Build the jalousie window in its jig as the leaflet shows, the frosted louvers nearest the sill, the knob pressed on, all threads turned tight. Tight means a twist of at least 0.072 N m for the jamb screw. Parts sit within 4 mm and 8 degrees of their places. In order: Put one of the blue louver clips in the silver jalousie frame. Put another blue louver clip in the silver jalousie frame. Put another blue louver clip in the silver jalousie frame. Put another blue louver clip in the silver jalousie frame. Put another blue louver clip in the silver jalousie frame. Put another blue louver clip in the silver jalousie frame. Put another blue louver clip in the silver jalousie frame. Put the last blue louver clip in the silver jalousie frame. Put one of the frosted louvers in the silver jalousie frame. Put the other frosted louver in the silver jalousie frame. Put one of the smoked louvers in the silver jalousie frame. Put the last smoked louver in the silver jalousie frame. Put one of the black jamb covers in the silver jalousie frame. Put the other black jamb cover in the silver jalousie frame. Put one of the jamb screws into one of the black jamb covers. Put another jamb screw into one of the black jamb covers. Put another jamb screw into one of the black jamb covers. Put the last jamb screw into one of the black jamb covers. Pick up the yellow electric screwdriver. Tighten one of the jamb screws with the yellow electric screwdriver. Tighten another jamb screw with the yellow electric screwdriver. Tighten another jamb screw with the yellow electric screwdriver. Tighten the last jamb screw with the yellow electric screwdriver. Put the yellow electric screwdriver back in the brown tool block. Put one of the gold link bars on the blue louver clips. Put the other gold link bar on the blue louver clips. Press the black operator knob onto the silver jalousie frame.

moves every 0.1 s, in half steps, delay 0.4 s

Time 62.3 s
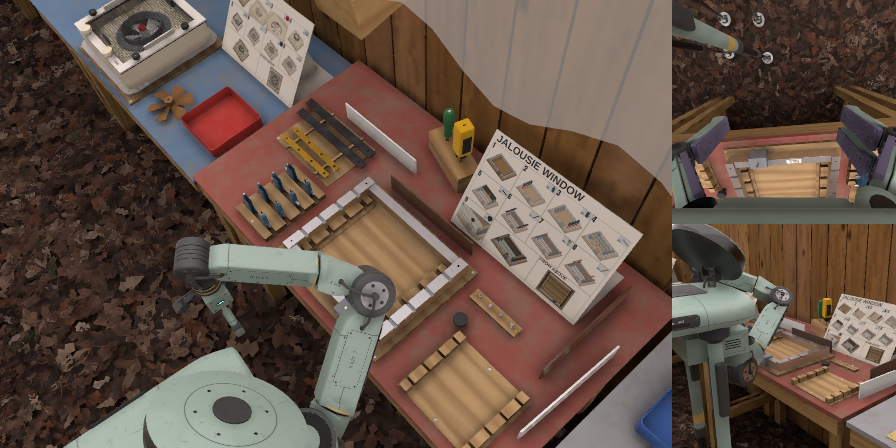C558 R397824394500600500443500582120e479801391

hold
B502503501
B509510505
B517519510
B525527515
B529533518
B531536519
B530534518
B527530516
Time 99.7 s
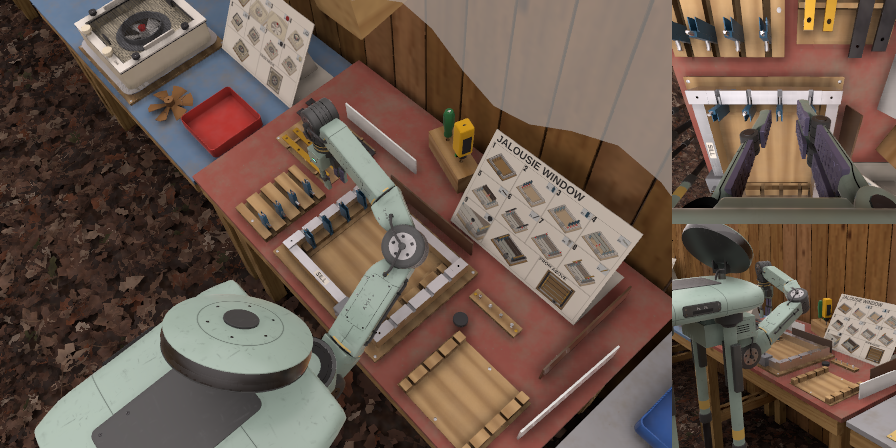C558 R449842492501600500577499564030e497807421

R394524483500500502500
R400524482
R408524485
R421526487
R442526489
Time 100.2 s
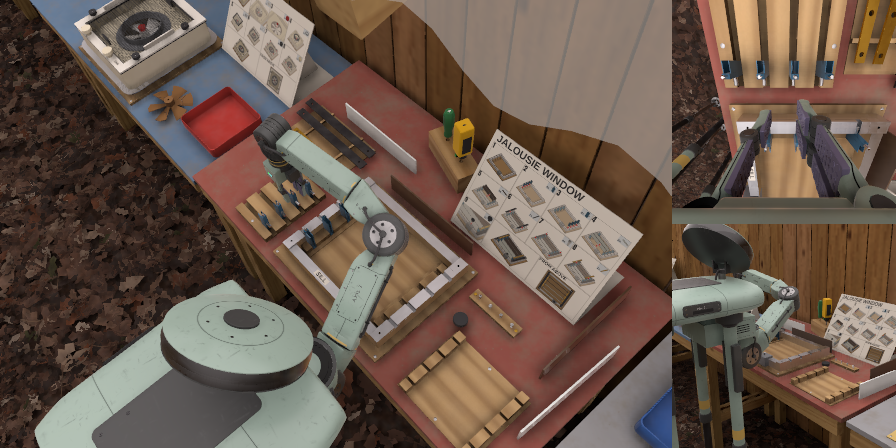C558 R421848488501600500577499564030e486807429

R465522494
R486512498
hold
hold
R500498500
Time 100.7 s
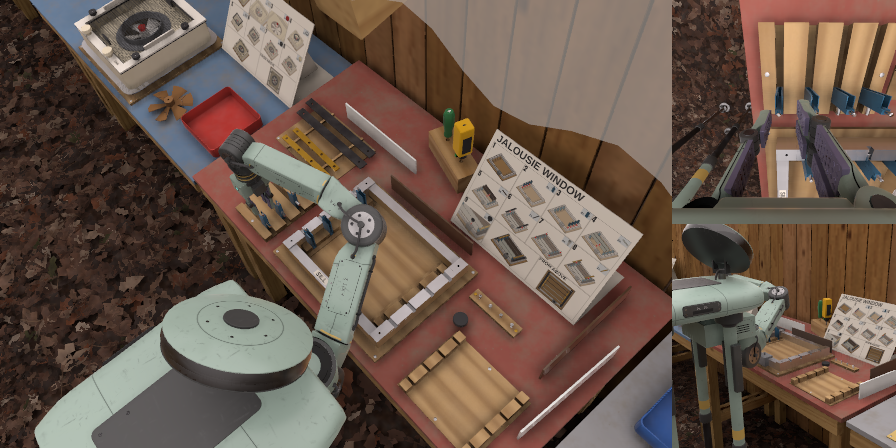C558 R403854484501600500577500564030e477808434

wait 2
R500516500
R500532500
R500542500
R500542500
R500534500
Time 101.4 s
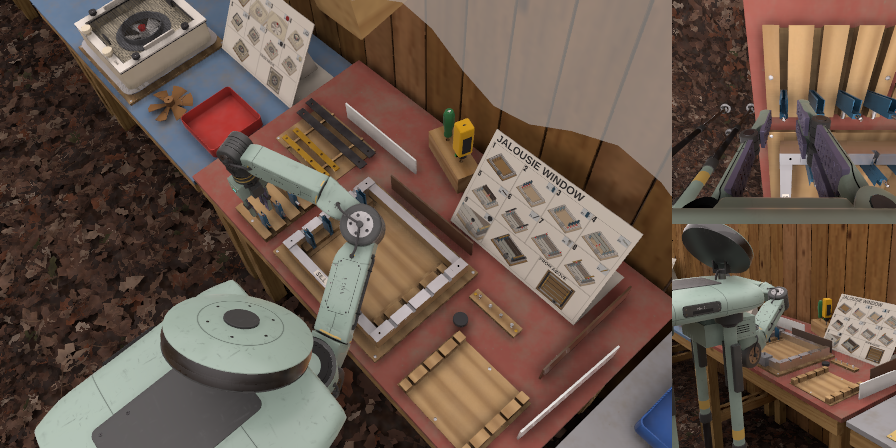C558 R402855484500600500577500564030e476809435

R500526500
R500514500
hold
hold
R500498500500500500470
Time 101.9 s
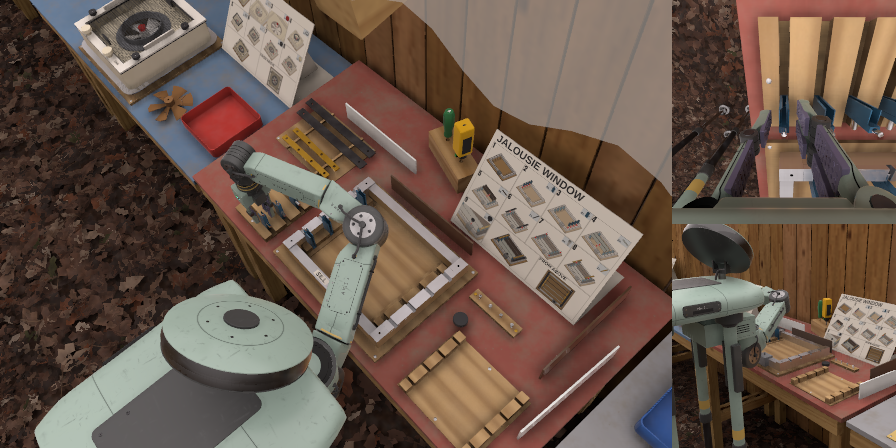C558 R402865484500600500577500564030e478814436

hold
R500500500
hold
hold
hold
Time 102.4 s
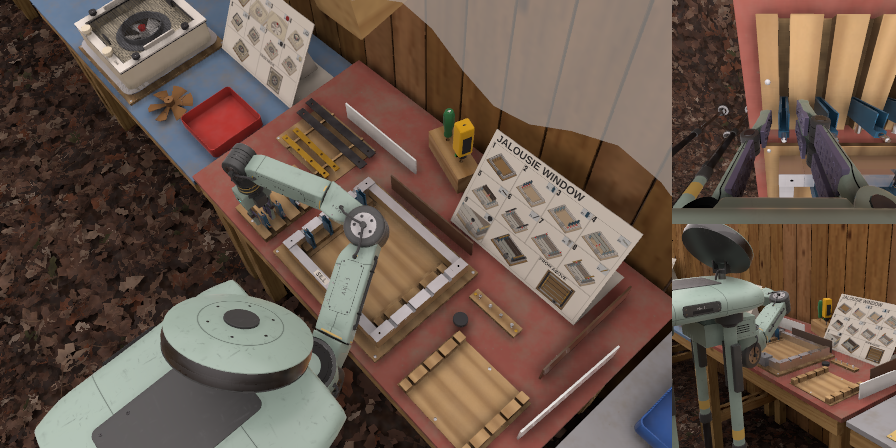C558 R402866484500600500577500564027e478814436

hold
hold
hold
hold
R500474500
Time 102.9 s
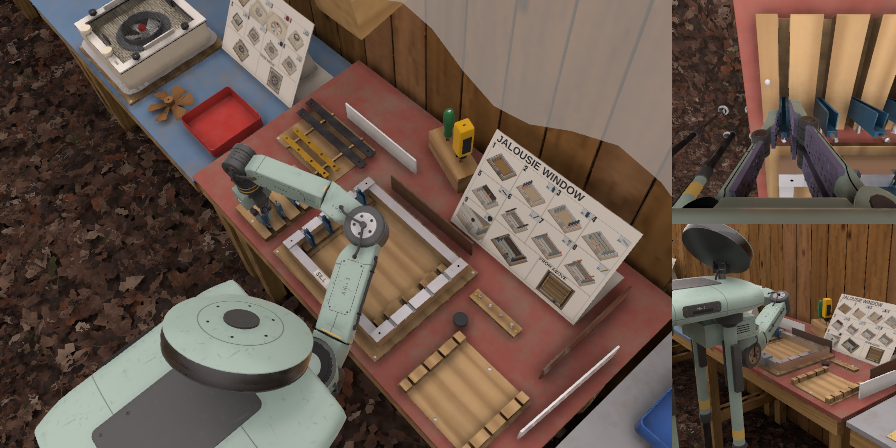C558 R402866484500600500577500564011e478814436

R504448497
R516426485
R533424468
R554442449e554478461
R570468434
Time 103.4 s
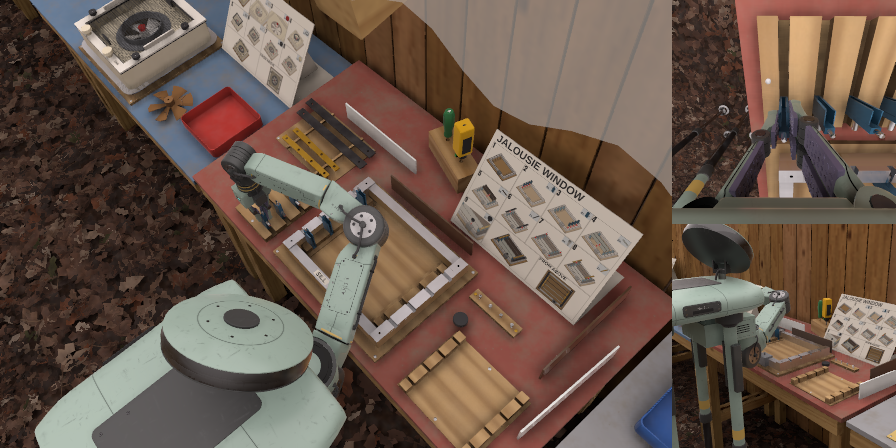C558 R402861484500600500577500564011e477811436

R579490428
R581502426
R581508426
R581508424
R581508424
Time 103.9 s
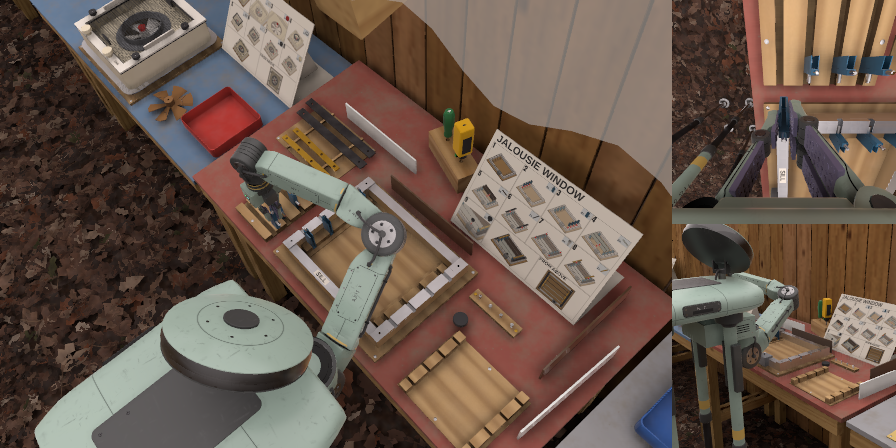C558 R417848470500600501577499564011e493806424

R581510426
R581510428
R581508426e561536415
R579508426e556536408
R579510426e546514385
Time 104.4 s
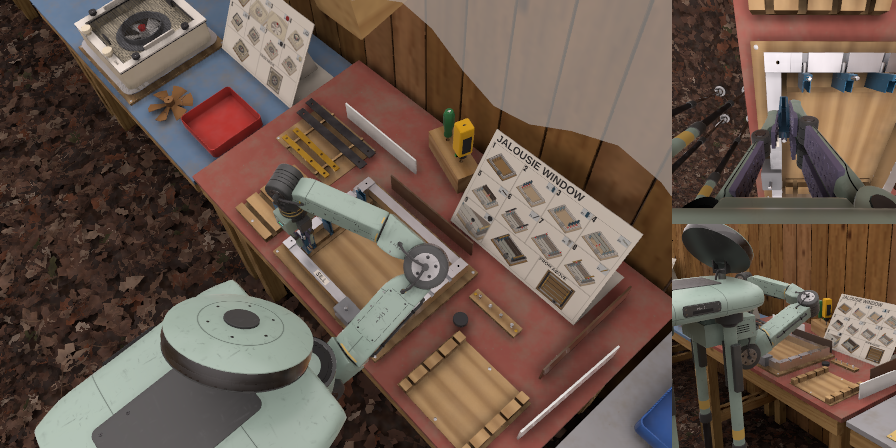C558 R438850450500600501577499564011e514809404

R581508424e538506372
R581508424e526504364
R581512426e513502356
R579514428e500504354
R570516432e488502362
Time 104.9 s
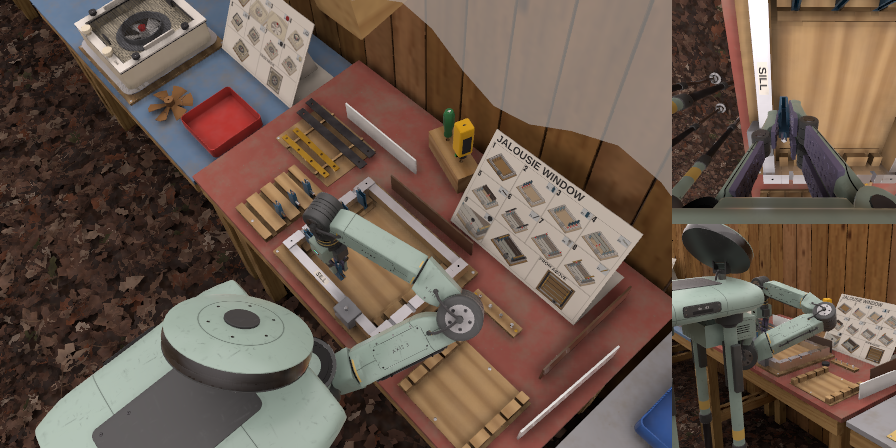C558 R460852431500600501577499564011e528815375

R561520439e485512383
R546522456e482506414
R528520473e482494438
R514512486e487490468
Re494494489
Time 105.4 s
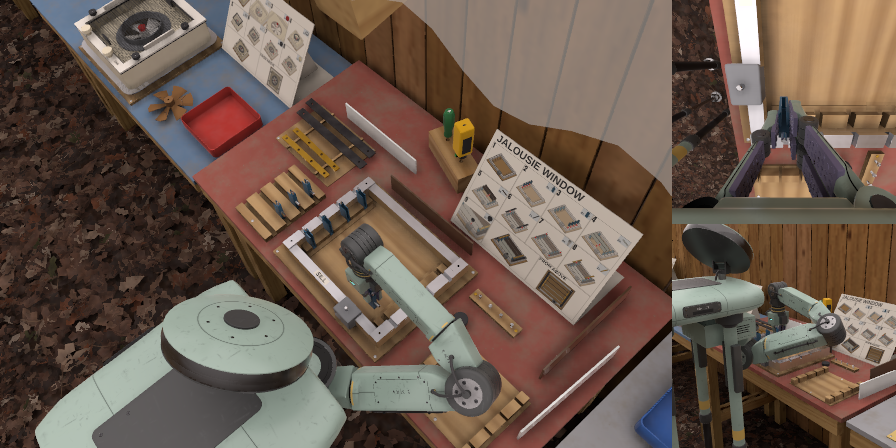C558 R479856412500600501577500564011e527818339

hold
hold
hold
R502502498
R504504497
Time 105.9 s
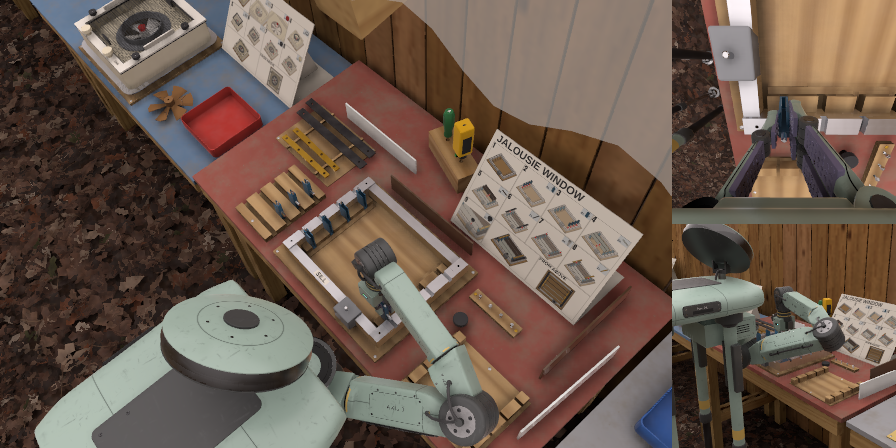C558 R483859408500600500577500564011e525817330

R504508497
R502510500
R500510500
R500510500
R500508500
R500510500
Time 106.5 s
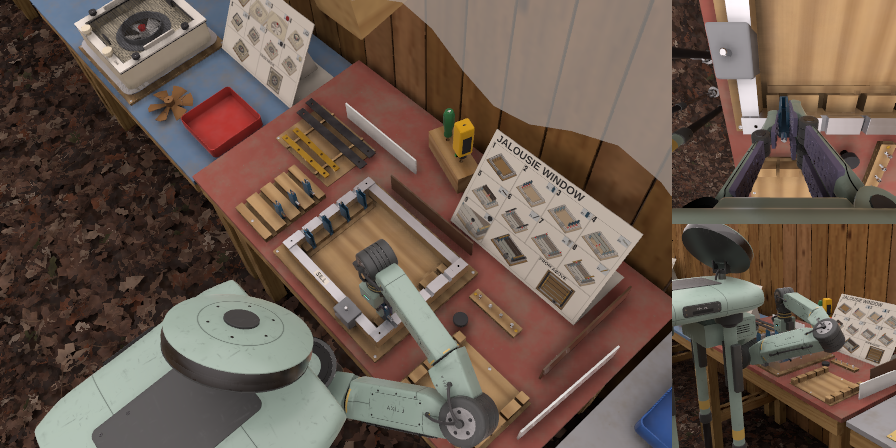C558 R484860408500600500577500564011e525817330

R500510500
R500510500
R500510500
hold
R500502500
